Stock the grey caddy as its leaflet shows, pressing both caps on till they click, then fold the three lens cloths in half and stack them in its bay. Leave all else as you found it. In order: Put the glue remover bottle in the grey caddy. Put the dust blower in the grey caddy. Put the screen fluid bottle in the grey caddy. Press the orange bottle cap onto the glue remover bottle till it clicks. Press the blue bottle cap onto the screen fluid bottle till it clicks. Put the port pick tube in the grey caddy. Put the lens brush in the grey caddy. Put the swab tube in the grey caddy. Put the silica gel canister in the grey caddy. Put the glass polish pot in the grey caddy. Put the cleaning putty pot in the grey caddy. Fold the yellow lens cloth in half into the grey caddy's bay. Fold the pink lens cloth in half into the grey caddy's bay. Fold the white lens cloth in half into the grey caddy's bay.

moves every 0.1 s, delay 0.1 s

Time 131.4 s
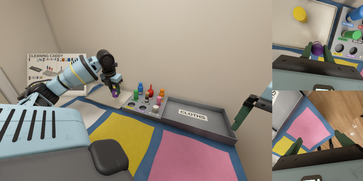C531 R569558282500600499557499418110e584515207 L468587385509598520590501457037e402563338 E555530

L538501482
L538501482499500500500
L537501483
L537502483
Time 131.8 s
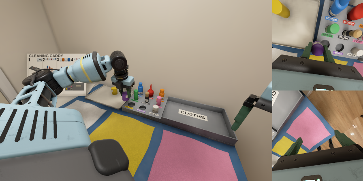C531 R569558282500600499557499418110e584515207 L485588377508598519590501457037e408551343 E555530

L538502482e527472510
L537501483
L534505485
L529508487
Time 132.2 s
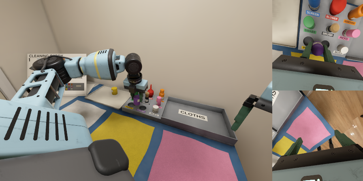C531 R569558282500600499557499418110e584515207 L501589369508598519590501457037e419538347 E555530

L517511492
L505512498
hold
L499502501
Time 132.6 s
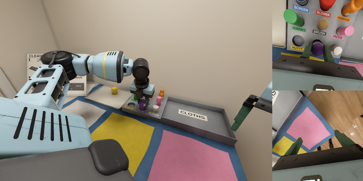C531 R569558282500600499557500418110e584515207 L507593367509598519590501457037e427534348 E555530

hold
hold
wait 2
L500500500499500500500
hold
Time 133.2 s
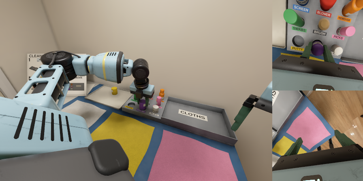C531 R569558282500600499557500418110e584515207 L507593367509598519590500457037e427534348 E555530

L501500500
L501500501
hold
L500501500
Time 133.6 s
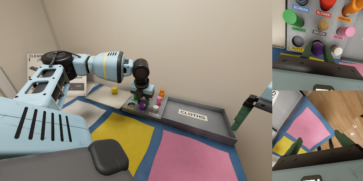C531 R569558282500600499557500418110e584515207 L508594367509598518590500457037e427534349 E555530

L500502500
L500503500
L500503500
L500503500
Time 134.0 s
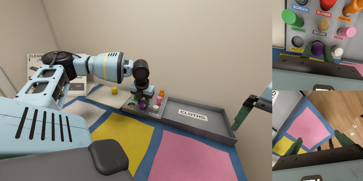C531 R569558282500600499557500418110e584515207 L508595367509598519590500457037e427534349 E555530

L500504500499500500500
L500505499
L500505499
L500505499
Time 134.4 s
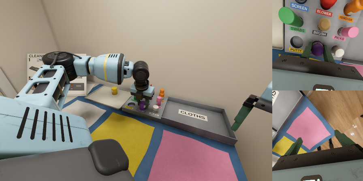C531 R569558282500600499557500418110e584515207 L508596367509598518590500457037e427534349 E555530

L500504500
L500503500
L500502500
L500502500
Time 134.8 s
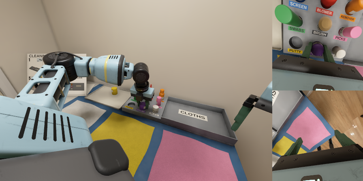C531 R569558282500600499557500418110e584515207 L508598367509598518590500457037e427535349 E555530

hold
L500502500
hold
L500500500
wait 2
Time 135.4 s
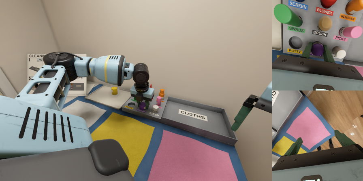C531 R569558282500600499557500418110e584515207 L508598367509598518590500457037e427535349 E555530

hold
hold
hold
L500500500500500500517
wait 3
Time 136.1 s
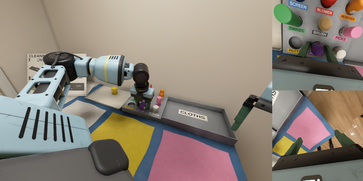C531 R569558282500600499557500418110e584515207 L508598367509598518590500457054e427535349 E555530

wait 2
L499494500
L499487500
L497477501
L491471504
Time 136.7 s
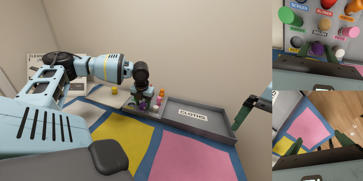C531 R569558282500600499557500418110e584515207 L508596367509598518590500457054e427534349 E555530

L479478509
L469490514501500500503
L464497517
L463498517
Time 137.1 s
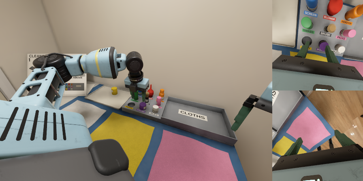C531 R569558282500600499557500418110e584515208 L501587370509598518590500457054e419537347 E555530

L463498517
L463498518
L465499520
L467499522501499500500
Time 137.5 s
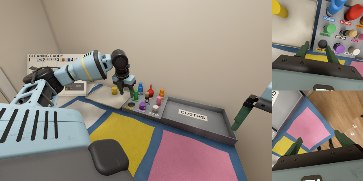C531 R569558282500600499557500418110e584515207 L483586378509598518590499457057e408551343 E555530

L472499527
L477500533501500501503
L481500536
L483500537
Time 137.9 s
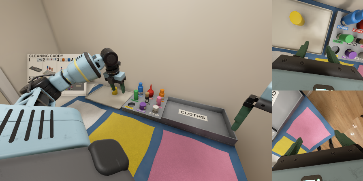C531 R569558282500600499557500418110e584515207 L470586390509598519590500457060e404558340 E555530

L484499537
L484500537
L484501536
L486502532
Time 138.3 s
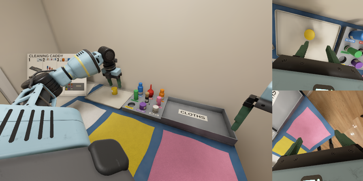C531 R569558282500600499557500418110e584515207 L462586406509598518590500457060e407553342 E555530

L492506520
L497509508
L500507501
hold
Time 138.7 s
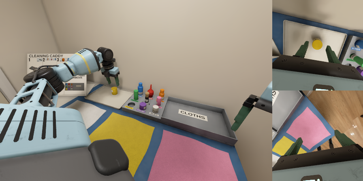C531 R569558282500600499557500418110e584515207 L458589415508598519590501457060e409549343 E555530

hold
hold
hold
L500503500500500499500
L501507500
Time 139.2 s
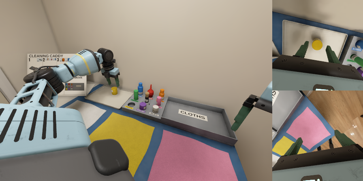C531 R569558282500600499557500418110e584515207 L458589415509598519590501457060e409549343 E555530

L501512500
L501516500
L500519500499500500500
L500518500
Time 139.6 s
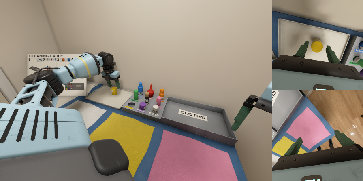C531 R569558282500600499557500418110e584515207 L458595415509598519590500457060e409550343 E555530

L500513500
L500509500
hold
L500501500
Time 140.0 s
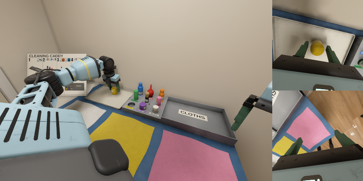C531 R569558282500600499557500418110e584515207 L458601415509598518590500457060e408551343 E555530

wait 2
L500500500500500500496
hold
L500500500500500500496
hold
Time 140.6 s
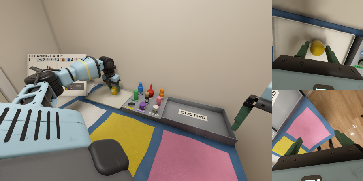C531 R569558282500600499557500418110e584515207 L458601415509598518590500457056e408552343 E555530

L500500500500500500496
hold
L500500500500500500496
hold
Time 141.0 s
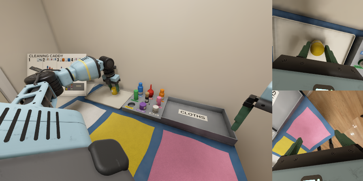C531 R569558282500600499557500418110e584515207 L458601415509598518590500457048e408552343 E555530

L500500500500500500496
hold
L500500500500500500496
hold
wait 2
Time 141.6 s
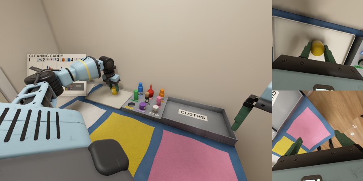C531 R569558282500600499557500418110e584515207 L458601415509598518590500457041e408552343 E555530

L500494500
L500486499
L501475497
L504469492
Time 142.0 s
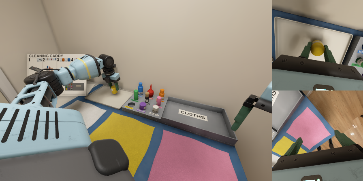C531 R569558282500600499557500418110e584515207 L458597415509598518590500457041e408551343 E555530

L510476481
L515488470
L517496464
L518498463500500500500
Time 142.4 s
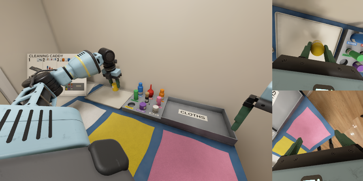C531 R569558282500600499557500418110e584515207 L464588405509598519590500457041e407553342 E555530

L519499463e494506497
L520499464
L523500466
L526500469
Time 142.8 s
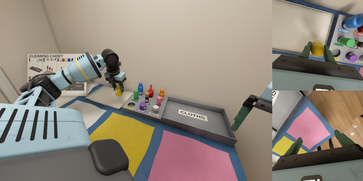C531 R569558282500600499557500418110e584515208 L472587389509598519590500457041e405556341 E555530

L530501473
L532502476
L531506479
L526510482
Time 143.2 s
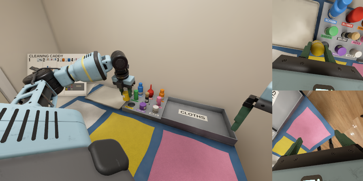C531 R569558282500600499557499418110e584515208 L486588378509598519590500457041e408550343 E555530

L515511490
L505511497
L500507500
hold
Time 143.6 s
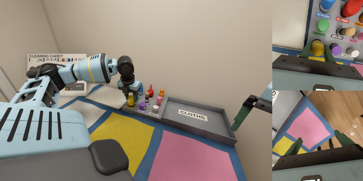C531 R569558282500600499557500418110e584515208 L491592374509598519590500457041e412545345 E555530

hold
hold
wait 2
L500500501499500500500
L500501501
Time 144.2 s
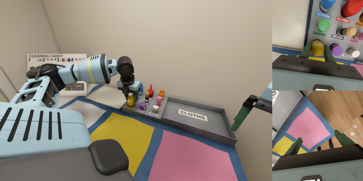C531 R569558282500600499557500418110e584515207 L491593374510598519590500457041e412546345 E555530

hold
L500501500
L500502500
L500502500
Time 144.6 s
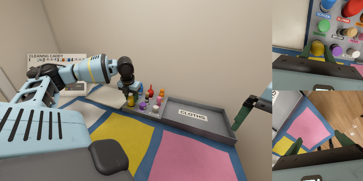C531 R569558282500600499557500418110e584515207 L491593375509598518590499457041e412546345 E555530

L500502500
L500502500
L500503500
L501504500
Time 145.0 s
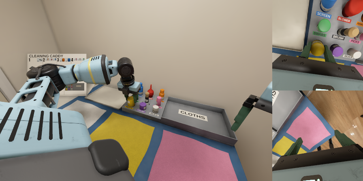C531 R569558282500600499557500418110e584515207 L491594375509598518590499457041e412546345 E555530

L501504500
L500504500
L500505500
L500505500
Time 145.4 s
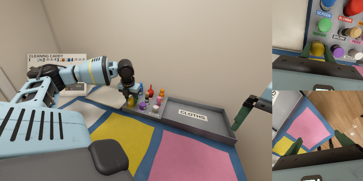C531 R569558282500600499557500418110e584515207 L491596375510598518590499457041e412546345 E555530

L500503500
L500503500
hold
L500502500
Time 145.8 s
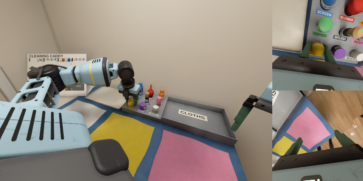C531 R569558282500600499557500418110e584515207 L491598375509598518590499457041e412546345 E555530

hold
L500501500
L500502500
hold
L500500500
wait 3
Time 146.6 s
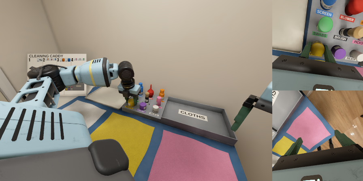C531 R569558282500600499557500418110e584515207 L491598375509598518590499457041e412546345 E555530

hold
hold
L500500500500500500517
hold
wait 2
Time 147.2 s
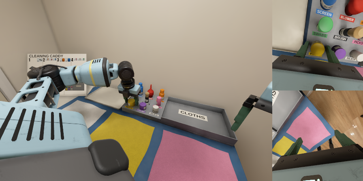C531 R569558282500600499557500418110e584515207 L491598375509598518590499457058e412546345 E555530

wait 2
R499501498500502500500 L499499500
R499502496500506500493 L499496500
R498504494500510500500 L500493500
R497506492500513500490 L501491500
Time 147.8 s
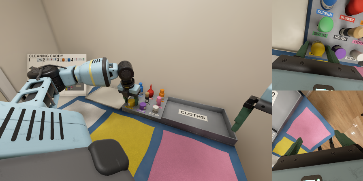C531 R569559281500600499553499415108e584515207 L491598375509598518590499457058e412547345 E555530

R497507490500515500500 L500489500
R497507489500516500495 L500489500
R496507490500516500500 L500489500
R496508490500517500495 L500489500
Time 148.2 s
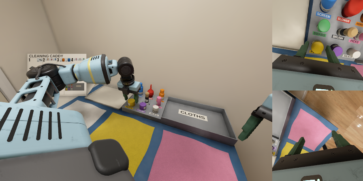C531 R568562277500600499534499406093e586515203 L491593375510598518590499457058e412545345 E555530

R496508489500517500500 L499489499
R497507489500516501494e503495488 L499490499
R497507489500516501500 L499491498
R496507490500516500495 L499491497
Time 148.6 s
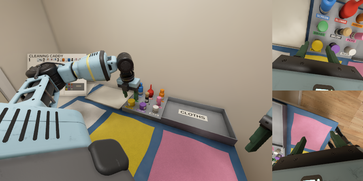C531 R566565273500600499512499401082e588514199 L491589374510598518590499457058e412544345 E555530

R496507490500516500500 L499491496
R496507490500516500495 L498491496500500501497
R497507489500516500500 L497492495
R497507489500516500495 L496492493
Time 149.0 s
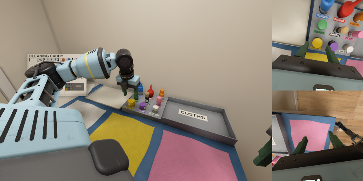C531 R564568268500600499484499401072e589512195 L490584373509598518590500457055e412544345 E555530

R496507490500516500500 L496492492
R496507490500517500495 L496493492500500500497
R497508489500517500500 L496494491
R496508489500516500495e506506492 L495494491
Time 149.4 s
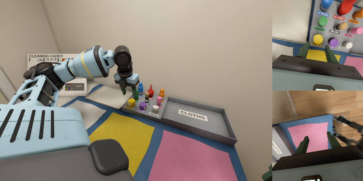C531 R563571263500600500460500409062e590511191 L489581370509598518590500457052e411545344 E555530

R496507490500516500500 L495494491
R497507490500516501495 L496494491500500501496
R497507490500516500500 L496493491
R496507489500516500496 L495494491
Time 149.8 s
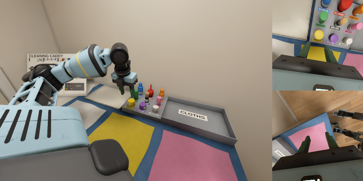C531 R561575258500600500438500421052e591512188 L487578366509598518590500457048e410546343 E555530

R496507490500515500500e504503493 L495495491
R497506491500514500500e506507494 L496495492
R498505493500511500500e505506496 L498495494
R499503496500507500500 L499497496500500500497
